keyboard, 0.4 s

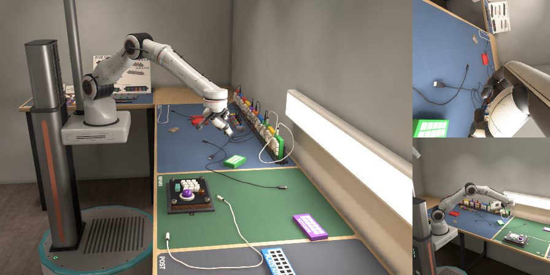R 85 531 1501, 51 78 36, -48 -9 87, 15, tips 24 41 154, 25 93 157, 9 61 105, -14 57 93, -30 55 84. Base. Camera 659, 0 35 94, 100 -1 0

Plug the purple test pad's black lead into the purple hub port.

> a9 f9 w13 k11 q10 j7
